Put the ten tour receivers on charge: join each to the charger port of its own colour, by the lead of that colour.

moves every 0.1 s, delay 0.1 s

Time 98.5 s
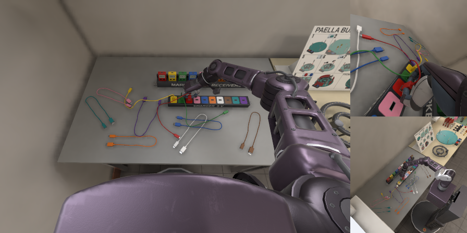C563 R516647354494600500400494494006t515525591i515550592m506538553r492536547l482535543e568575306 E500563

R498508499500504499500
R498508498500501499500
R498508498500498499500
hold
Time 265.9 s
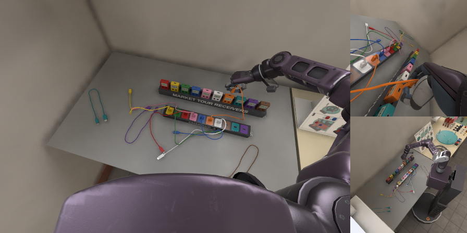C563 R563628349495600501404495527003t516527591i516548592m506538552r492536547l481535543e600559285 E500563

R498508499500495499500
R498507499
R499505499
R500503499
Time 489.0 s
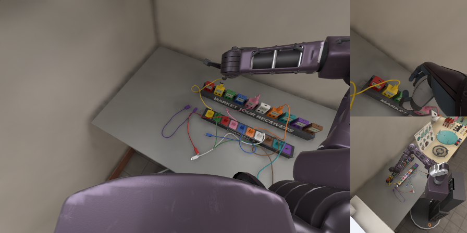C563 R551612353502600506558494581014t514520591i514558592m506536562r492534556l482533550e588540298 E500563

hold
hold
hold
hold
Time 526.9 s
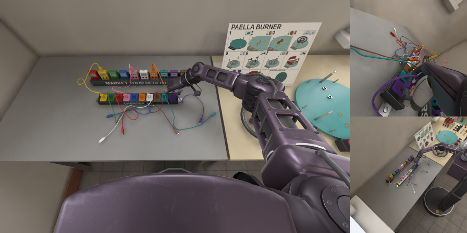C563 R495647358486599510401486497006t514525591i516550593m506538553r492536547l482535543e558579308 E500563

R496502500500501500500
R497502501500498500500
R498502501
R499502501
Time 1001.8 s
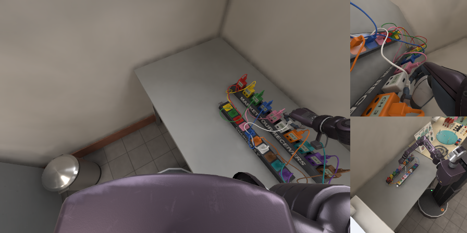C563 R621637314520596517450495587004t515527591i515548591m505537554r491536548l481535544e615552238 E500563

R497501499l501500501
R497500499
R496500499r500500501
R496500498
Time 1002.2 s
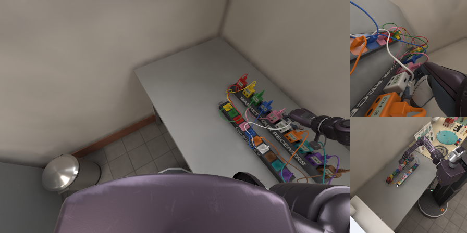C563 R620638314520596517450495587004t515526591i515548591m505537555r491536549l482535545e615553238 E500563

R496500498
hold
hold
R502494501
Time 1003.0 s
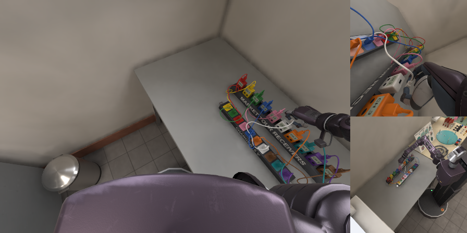C563 R622633314518597516450495586003t515527590i518548591m505537556r491535549l482534545e615552237 E500563

R495479497493500513500t502515492i500486491m500500498
R490487495492500514500m500501498l500501499
R488496494493500512500t501516491i503485491
R490501496496500507500r500500499
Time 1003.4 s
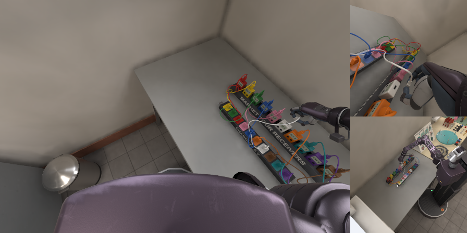C563 R619627313502600507451495587003t516527591i516548591m505538553r492536548l481535543e615551235 E500563

R495501498498500503500i503485490
Rt501517491i503484490
R499499500t501517490
hold
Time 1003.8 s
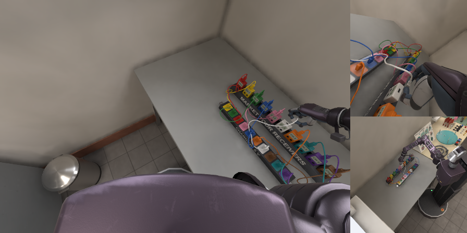C563 R617627312498600505451495587003t516527591i515548592m505538553r492536547l481535543e615551236 E500563

hold
R491501496496500508500
R485504492491500516500t501515492i503486491
R485512493489500520500t501513493i503488492
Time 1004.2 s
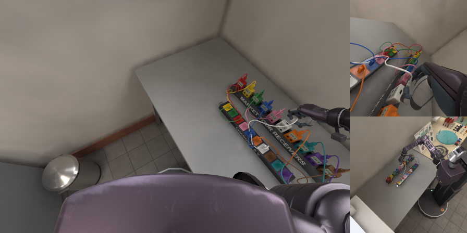C563 R615628311491600501452495587003t516527591i515548592m505538553r492536547l481535543e615551237 E500563

R491517496490500518500t500512494i502489493
R497514500t500511494
R502506502498500502500t500510495i501490494
R504500502503500494500
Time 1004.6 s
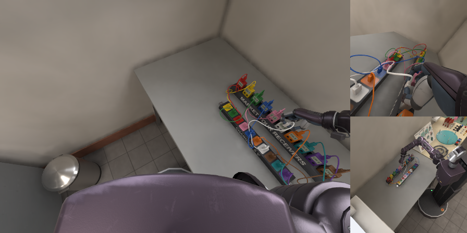C563 R612633309472595491453495588003t514528591i520548592m505538553r492536547l481535543e615552246 E500563

R505498502507500488500t503509495
R504497502509500484500i502491495
R504497503510500483500t502510495
R504498503509500484500
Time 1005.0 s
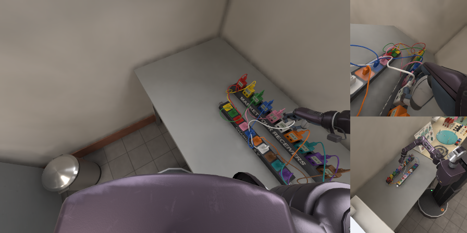C563 R615633310487599499452495587004t516527591i515548592m505538553r492536547l481535543e615552243 E500563

R503499503508500486500
R501499502505500491500
Rt499510495
R498498499
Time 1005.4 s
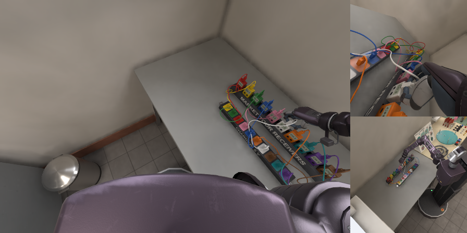C563 R617632311504600508451494587003t516527591i516548592m505538553r492536547l481535543e615551237 E500563

R497497498e501496498
R497493499499500502500
R497491500498500503500
R498493500
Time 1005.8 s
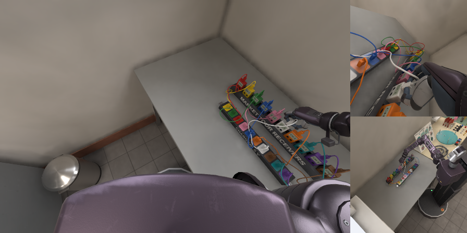C563 R616631311502600508451494587003t515527590i516548592m505538553r492536547l481535543e615550236 E500563

R498496499499500501500
R499498500
hold
hold
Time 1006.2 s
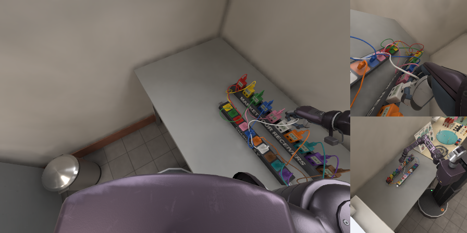C563 R616630311501600507451495587003t514527590i516548592m505538553r492536547l481535543e615550236 E500563

hold
hold
R502495502499500502500t502515493i503486492m500500501
R505491504498500503500t503520488i504481487
R505492504
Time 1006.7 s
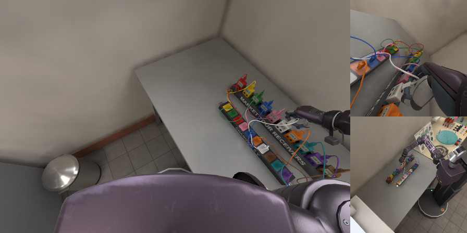C563 R616629311500600506451495587003t514527591i515548592m505538553r492536547l481535543e615550236 E500563

Rt503521487i505480485m500500499
hold
R498499500
hold
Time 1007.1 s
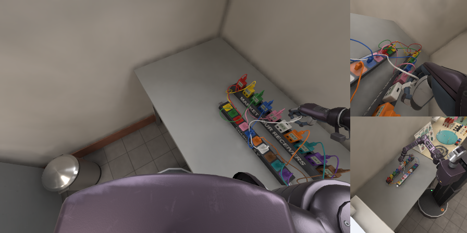C563 R618627312498600505451495587003t515527591i515548593m505538553r492536547l481535543e615550237 E500563

R499499500
hold
hold
R500500500
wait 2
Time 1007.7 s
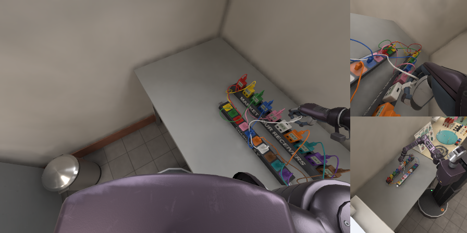C563 R618627312498600505451495587003t515527591i515548592m505538552r492536547l481535543e615550237 E500563

hold
hold
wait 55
R498502500503503497500
R497504500507506493500
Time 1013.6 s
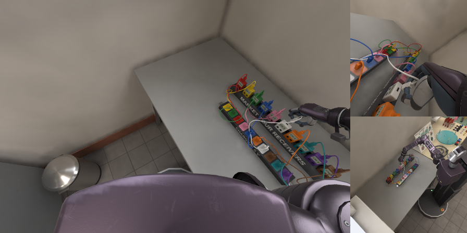C563 R618628312498600505451495587003t515527591i515548592m505538552r492536547l481535543e615550237 E500563

R496505499509507490500
R496505499509507490500
R497505499
R499504500502502497500
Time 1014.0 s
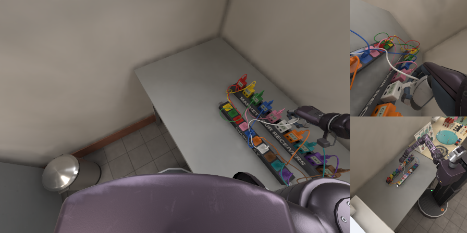C563 R618630312511598516459490591003t515527591i515548592m505538552r492536547l481535543e615549233 E500563

R499503501
hold
R498501500
R499502500
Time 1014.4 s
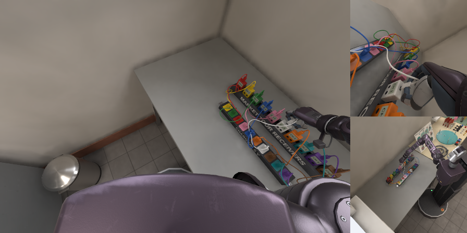C563 R618631312513598516459490591003t515527591i515548592m505538552r492536547l481535543e615550233 E500563

R499502501500498500500
R499501501500497500500
R498501500500501500500
R498501499500505500500
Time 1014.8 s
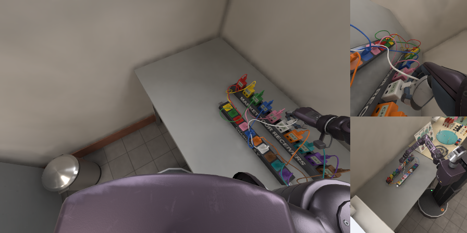C563 R618632312512598517457490590003t515528591i515548592m505538552r492536547l481535543e615550233 E500563

R498501500498503499500
R498502501496499498500
R499502501497496501500
R499502500500496505500
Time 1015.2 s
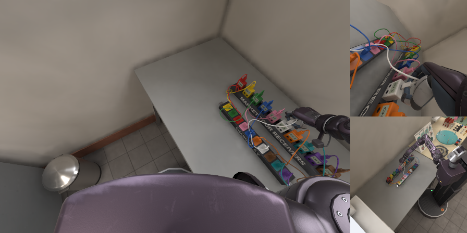C563 R618632312514598514459493591003t515528591i515548592m505538552r492536547l481535543e615549234 E500563

R499502499504498504500
R499502499506502500500
R498503499504505496500
R496503500500505493500
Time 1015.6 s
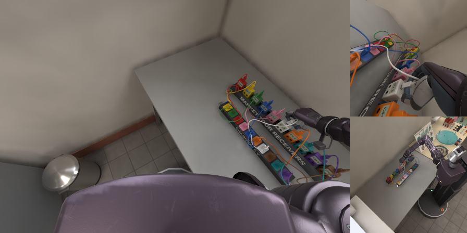C563 R618632312512597520460487591003t514528590i515548592m505538552r492536547l481535543e615551233 E500563

R496503501497501495500
R497503502496497499500
R499503501497497502500
R499503500500499503500
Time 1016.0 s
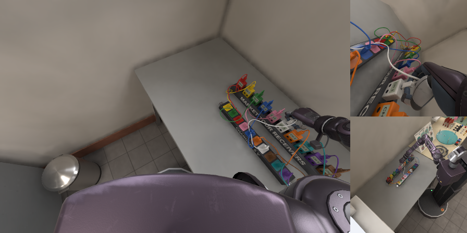C563 R618632312516597516460491591003t514528590i515548592m505538552r492536547l481535543e615549235 E500563

R498503500
hold
hold
R498503501499498500500t503523486i505478483
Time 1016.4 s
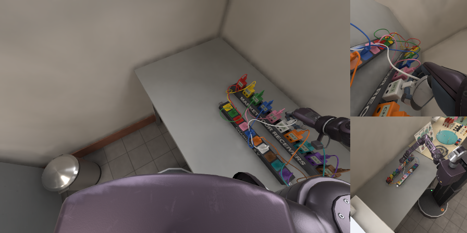C563 R618633312514598517460489591003t514528590i515548592m505538552r492536547l481535543e615550234 E500563

R497504501t504524484i506477481
R497505500500500500500t504525484
R497505500500502500500
R497506500
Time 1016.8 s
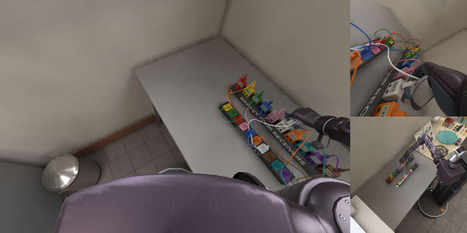C563 R618633312514597518459489591003t514528590i515549592m505538552r492536547l481535543e615550235 E500563

R497507501499499500500
hold
R497507501
R497508501
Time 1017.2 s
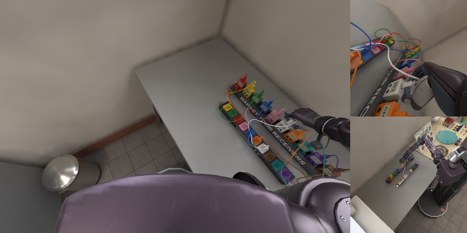C563 R618633313514597518459489591003t514528590i515549592m505538552r492536547l481535543e616550235 E500563

hold
hold
hold
R497503500
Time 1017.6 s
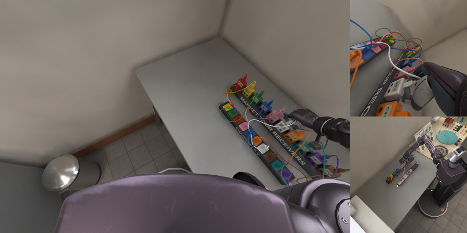C563 R618634312513598517459489591003t513528590i515548592m505538552r492536547l481535543e615550235 E500563

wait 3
Rt505525483i506476480
R498504500
R497505500
hold
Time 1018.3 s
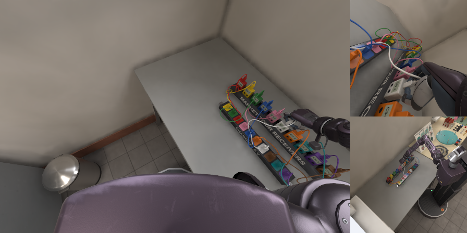C563 R618634312513598518459489591003t513528590i515549592m505538552r492536547l481535543e615551235 E500563

R497506500
hold
hold
R497504500
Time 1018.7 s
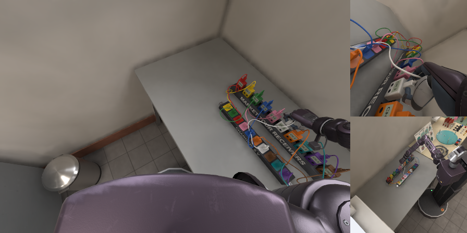C563 R618635312514597518459489591002t513528590i515549592m505538552r492536547l481535543e615551236 E500563

hold
R497503500t505523485i505477482
R498502500t505522487i505478484
R498500500t505521488i505479485
R498499500t504520489i504480486
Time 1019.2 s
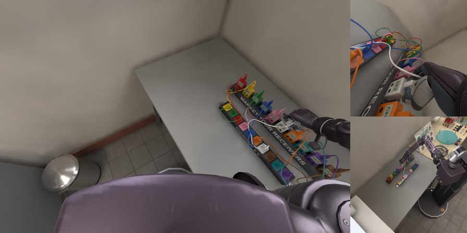C563 R618635312513598518459489591002t513528590i515549592m505538552r492536547l481535543e615551235 E500563

R498498500t504519489
Ri504481486
R498497500i504481487
Rt504518489
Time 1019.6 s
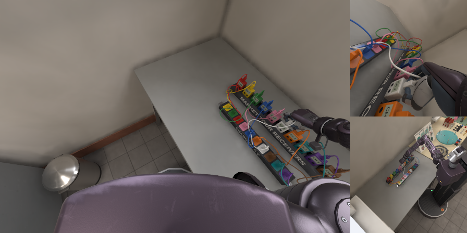C563 R618634312513598517459490591002t513528590i516548593m505538552r492536547l481535543e615550235 E500563

Ri504482487
hold
hold
hold
